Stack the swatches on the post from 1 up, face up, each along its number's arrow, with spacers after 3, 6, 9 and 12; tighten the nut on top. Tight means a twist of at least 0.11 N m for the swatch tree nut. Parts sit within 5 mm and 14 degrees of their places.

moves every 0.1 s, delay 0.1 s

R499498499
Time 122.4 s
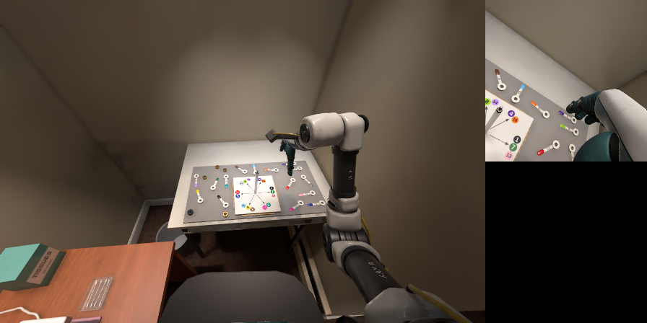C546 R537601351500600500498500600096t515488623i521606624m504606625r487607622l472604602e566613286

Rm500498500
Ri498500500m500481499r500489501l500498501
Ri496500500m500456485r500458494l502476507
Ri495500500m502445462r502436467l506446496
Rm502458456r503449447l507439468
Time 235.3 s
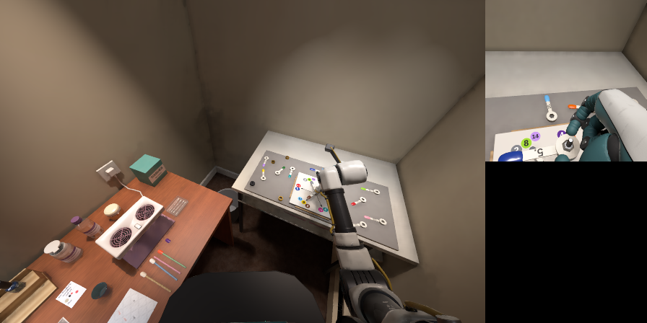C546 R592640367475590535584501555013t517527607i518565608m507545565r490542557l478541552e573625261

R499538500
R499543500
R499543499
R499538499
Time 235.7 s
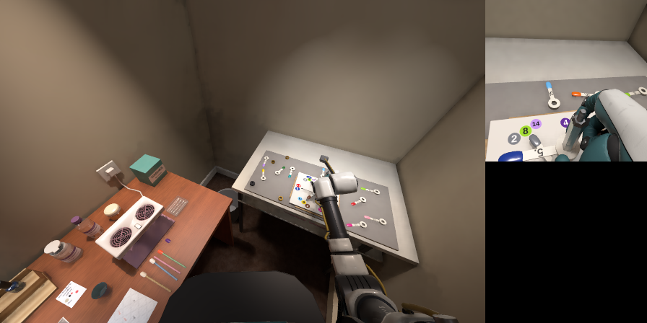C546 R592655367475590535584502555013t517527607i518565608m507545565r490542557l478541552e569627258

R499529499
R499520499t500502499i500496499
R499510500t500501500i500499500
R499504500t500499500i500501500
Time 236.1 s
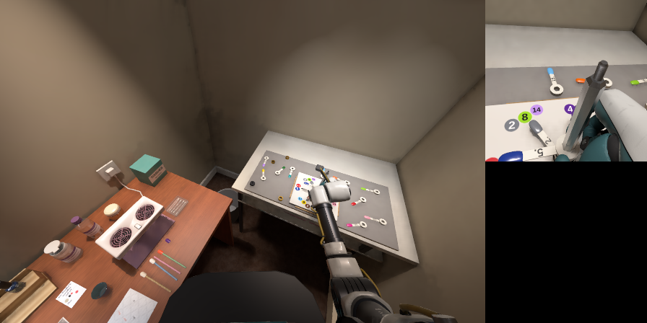C546 R592665367475590535584502555013t517527607i517565608m507545565r490542557l478541552e567628257

Rt500496500i500503500
Rt500494501i500505500
Rt499494500i499506500m500499504r500500503l500500502
Rt499498499m500499507r500500504l500499503
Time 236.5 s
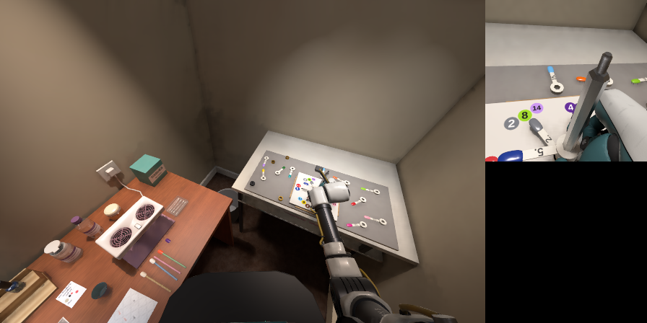C546 R592667367475590535584501555020t517522607i517569608m507545565r490542557l478541552e566628257

Rm500499507r500499503
R500494497m500500505r500500502l501497504
R502487494t500501500r500498505
R507479488500500499500m500500502l501499503
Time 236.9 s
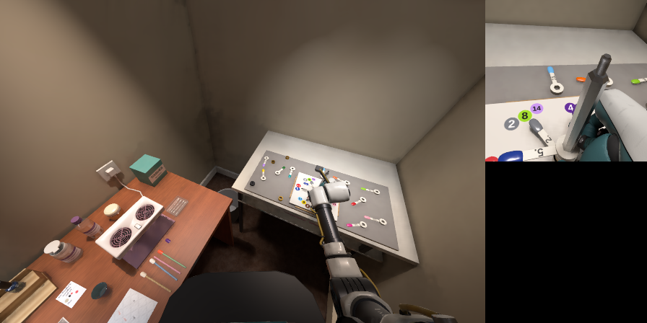C546 R592666367475590535584501555022t516521606i516573608m507544573r490542561l478539556e566628257

R512472480500501498500
R514466474499505498500i500499500r500500502l500500501
R514461473499512499500r500500501l500500501
R511456477499518500500l500500501
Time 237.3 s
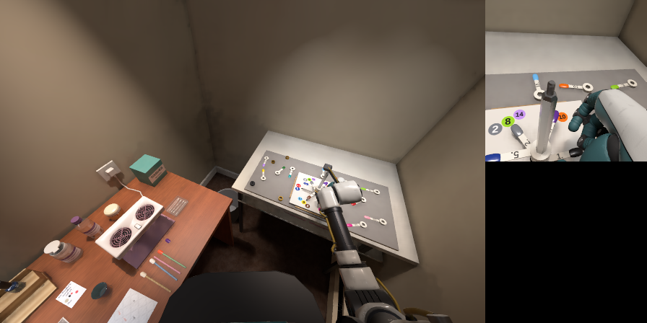C546 R597656359479591536586500551021t517522606i517572608m507543574r490540566l479538558e573628251

R509455480500521500500
R507456484500521500500
R506459486500520500500
R505464488500517500500
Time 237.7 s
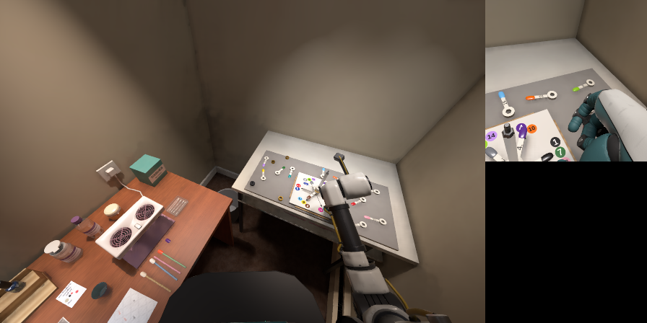C546 R601640352488591541596500527021t517522606i517572608m507543574r490540566l479539559e577626250

R504472491500514500500
R503482494500509500500
R501490497
hold
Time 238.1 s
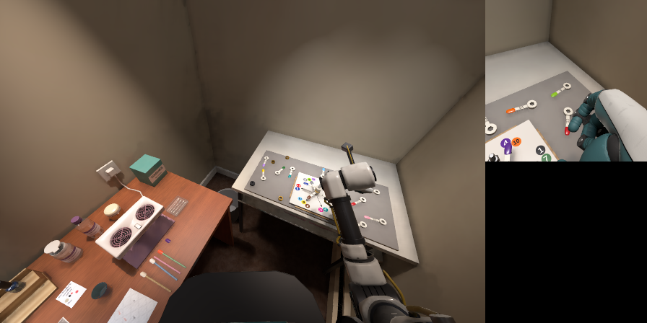C546 R603630349495590542599500511021t517522606i517572608m507543574r490540566l479539559e576625254

hold
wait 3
R498499500
hold
hold
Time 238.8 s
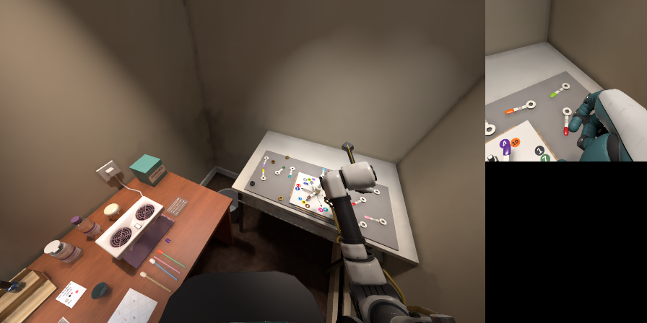C546 R603630349495591542599500511021t517522606i517572608m507543574r490540566l479539559e576625255

hold
B502498504
B510493516
R499499501 B520485534
B530478550
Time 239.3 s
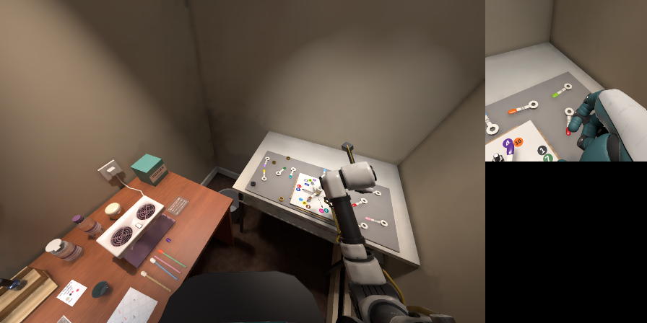C545 R603630349495590543599500511021t517522606i517572608m507543574r490540566l479539559e577625256

B537474561
B542472567
B542471568
B539473564
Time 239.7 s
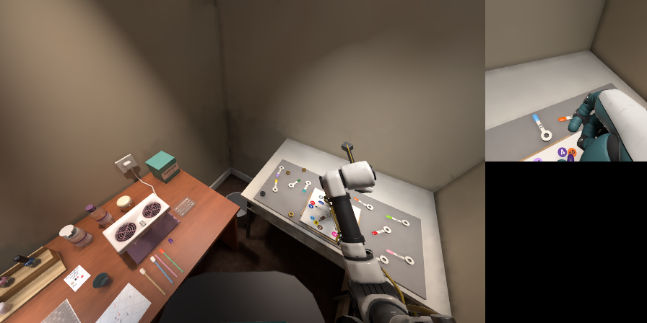C545 R603631350495591542599500511021t517522606i517572608m507543574r490540566l479539559e575625256

B532477555
B523484540
B512492521
hold
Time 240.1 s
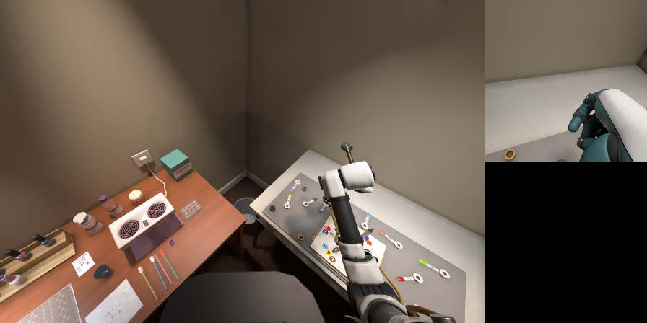C546 R602631348495591542599500511021t517522606i517572608m507543574r490540566l479539559e574626253

hold
R499498498500500500500
hold
R502501503
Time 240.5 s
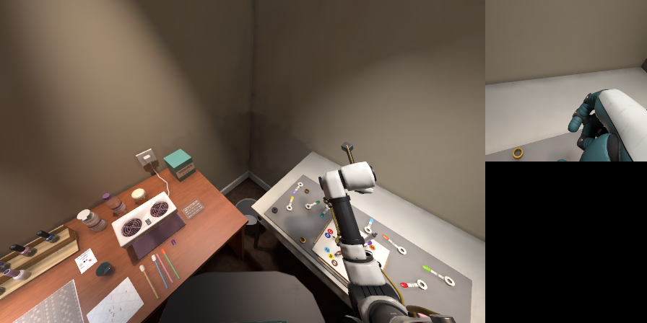C546 R603630348495590542599500511021t517522606i517572608m507543574r490540566l479539559e576626255

hold
hold
hold
R498499499500501500500
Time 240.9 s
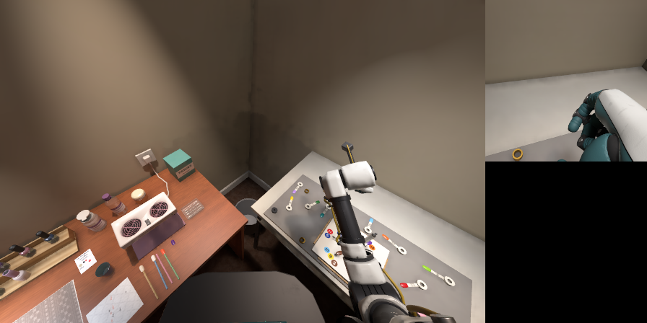C546 R603631349495591542599500511021t517522606i517572608m507543574r490540566l479539559e576625255

R499505499500505500500
R500514500500509500500
R501523500500514501500
R500528501500518501500
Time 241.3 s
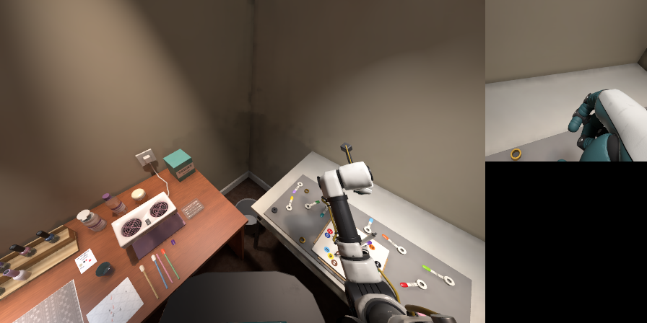C546 R603633349497591542600501505021t517522606i517572608m507543574r490540566l479539559e573626256

R499531500500521500500
R498533500500522500500
R498534500500522500500
R498534500500522500500
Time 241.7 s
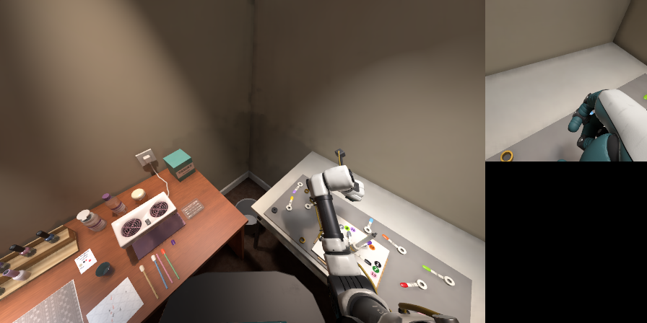C546 R604645349507591541598502480021t517522606i517572608m507543574r490540566l479539559e564628259

R498533500499522499500
R498534500499522499500
R497533500500522499500
R497534499500522499500
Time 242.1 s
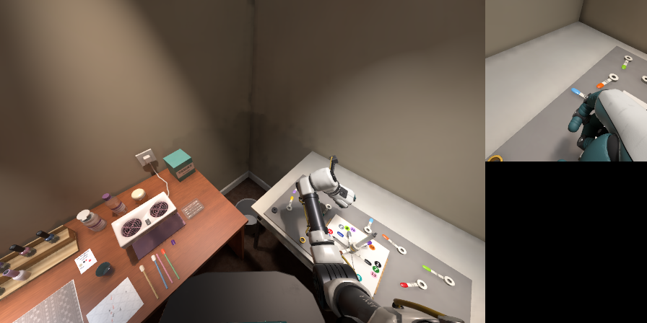C546 R604658349519591537588501453021t517522606i517572608m507543574r490540566l479539559e557628266

R497532499500520499500
R497529499500518499500
R497523499500514500500
R497516498500510500500
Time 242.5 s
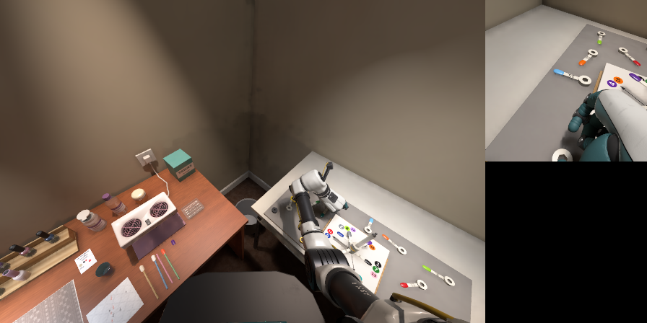C546 R604671349529591530572500431021t517522606i517572608m507543574r490540566l479539559e553624274

R499508498500506500500
hold
hold
R499498499
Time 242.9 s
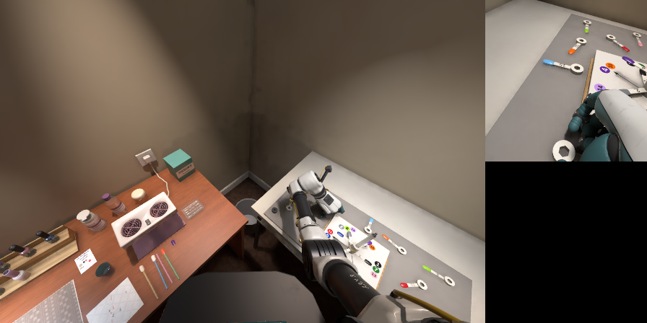C546 R603676348532591527565500424021t517522606i517572608m507543574r490540566l479539559e552622278

hold
R499501499
R499505500
R499509500501499500500
R499511500
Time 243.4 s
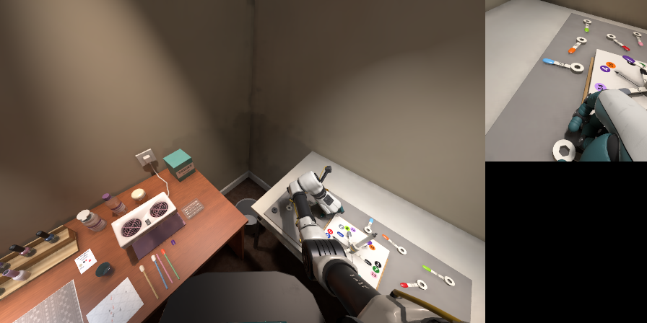C546 R604677348532591527565500424021t517522606i517572608m507543574r490540566l479539559e552622278

R500509499t501505500i501495500
R500505499
Ri501495500
Rt500502500i500495500
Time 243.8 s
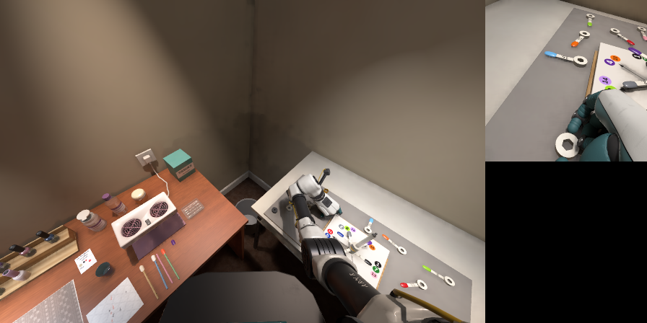C546 R604681349532591528566500425016t517525607i517568608m507543574r490540566l479539559e552621279

Rt500497500i500499500
Rt499500499i500497498m500500499r500500499l500501499
Rt500502499m500500497r500500497l501501498
Rt500504499i501496498l501501497
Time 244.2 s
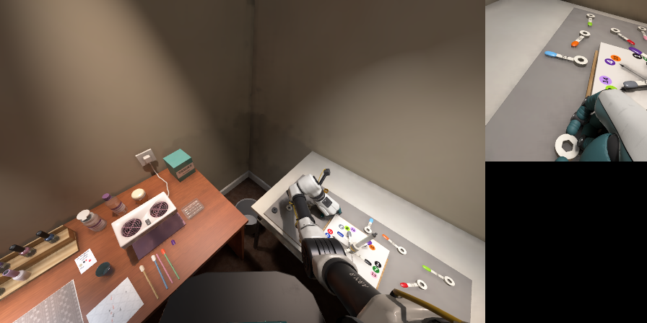C546 R604681349532591528566500425015t517524606i517566608m507543574r490540566l479539559e552621279

Rm500500497r500500497
Rt500502500i500497500m500500497r500500497l500500498
Rt500501500m500500497r500500497l500500498
Rm500500497r500501498l500501498
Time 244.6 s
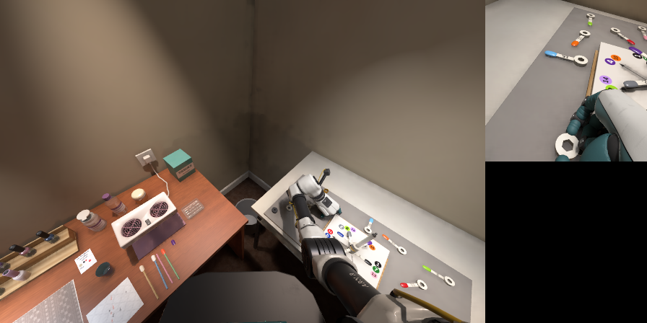C546 R604681349532591528566500425013t517526606i518565607m507544570r490540562l479540556e552621279

Rl500501499
hold
hold
R500494498
R500489498
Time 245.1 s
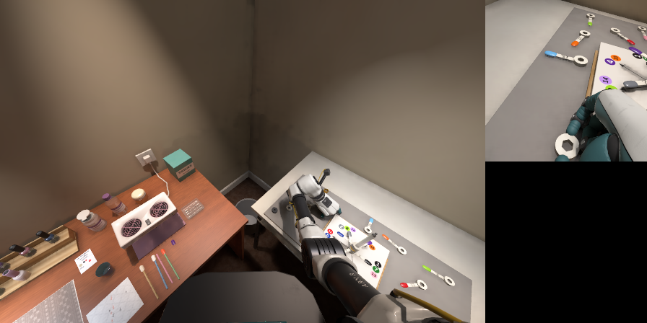C546 R604681349532591528566500425013t517526607i517565608m507544567r490541560l479541554e552621279

R499482499
R498477500500498500500
R497470501500493500500
R495465502499487500500
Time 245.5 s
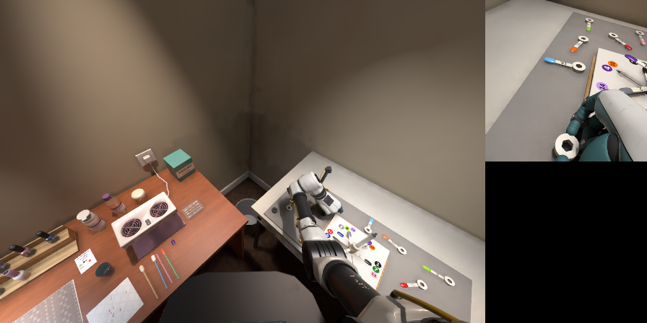C546 R604676349531591529566501425013t517526607i517565608m507544567r490541560l479541554e552622277

R492461504499482500500
R489459505500479500500
R486459506500478500500
R485460506500478500500
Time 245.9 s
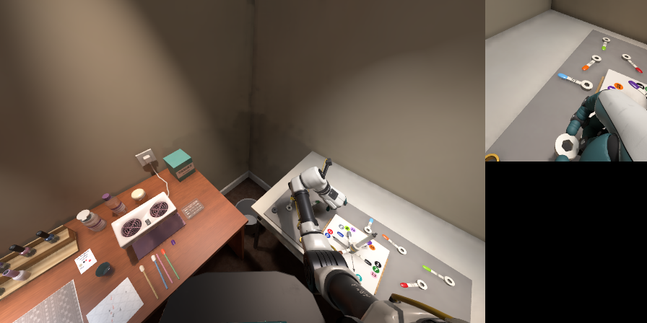C546 R601663350524591534581500441013t517526607i517565608m507544567r490541560l479541554e552626271

R484460506500478500500
R485461505500478500500
R484461505501478499500
R484462505501479499500
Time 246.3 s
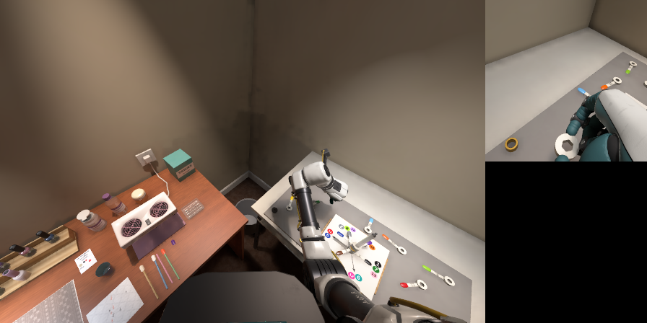C546 R595648353514591539594500466013t517526607i517565608m507544567r490541560l479541554e551628267

R485464505501480499500
R486468504500482500500
R489474503500486500500
R491481502500490500500
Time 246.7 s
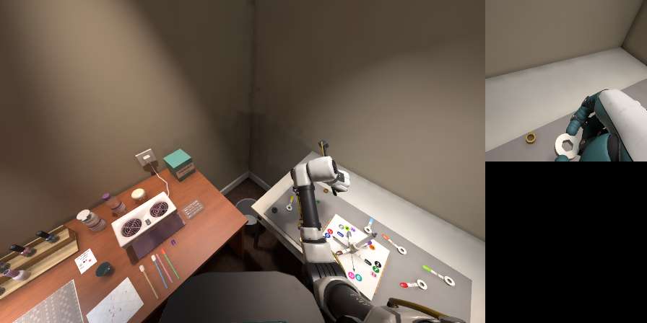C546 R589635355504591542600500492013t517526607i517565608m507544567r490541560l479541554e551628266

R495489501
R497495500500497500500
hold
hold
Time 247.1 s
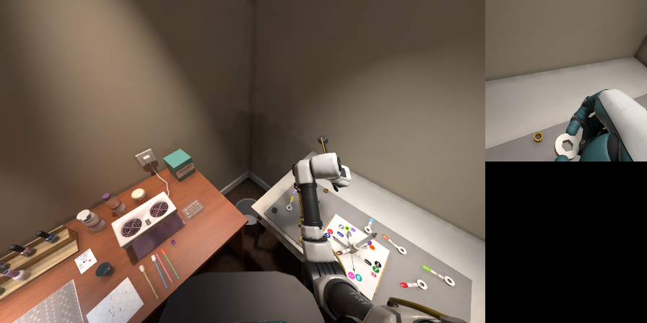C546 R587630356500591542600500502013t517526607i517565608m507544567r490541560l479541554e551628267

B500500499
B497503491
B491508476
B484513458
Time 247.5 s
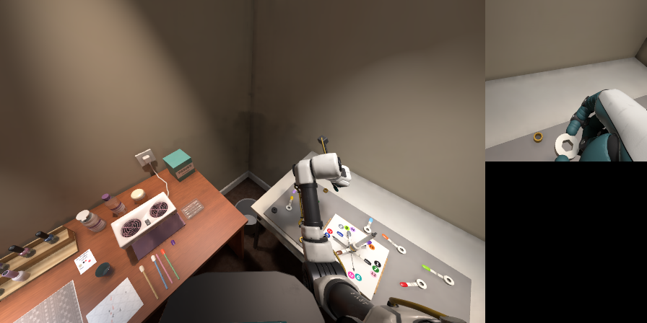C546 R587631356499591542600500502013t517526607i517565608m507544567r490541560l479541554e551628266

B478518444
B475521434
B474522431
B475522432
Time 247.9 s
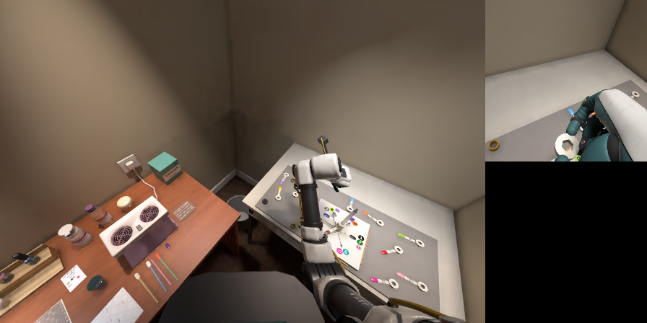C546 R586630355499591542600500502013t517526607i517565608m507544567r490541560l479541554e550628266

B478520441
B483516452
B488510468
B495504486
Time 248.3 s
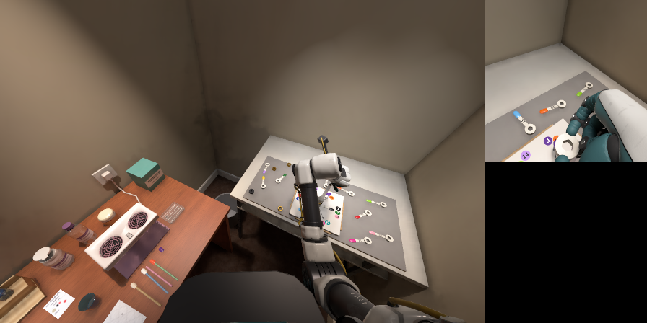C545 R587630356499591542600500502013t517526607i517565608m507544567r490541560l479541554e551628268

hold
hold
hold
hold
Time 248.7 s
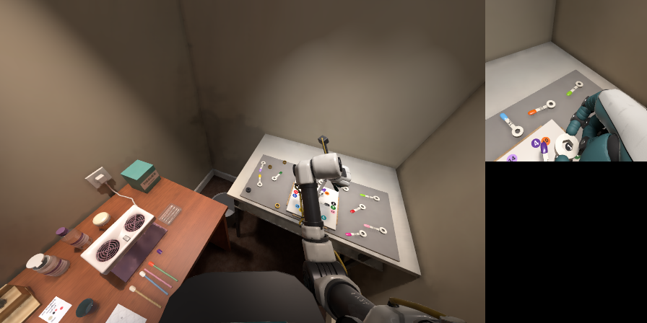C546 R587631356499591542600500502013t517526607i517565608m507544567r490541560l479541554e551628266

hold
hold
hold
hold
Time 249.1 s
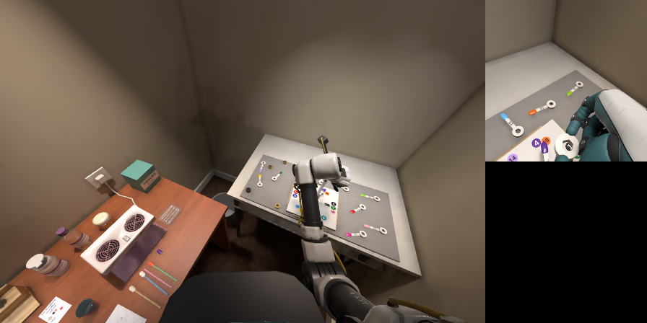C546 R587630356499591542600500502013t517526607i517565608m507544567r490541560l479541554e551628267

R499503501499500502500
R499508502498501503500
R499512502
R499513501
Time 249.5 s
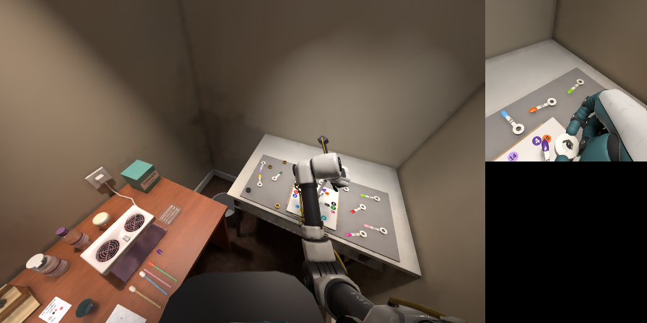C546 R587631356498591541600501502013t517526607i517565608m507544567r490541560l479541554e551628267

R499512499
R499510499
R499510499
R499512499
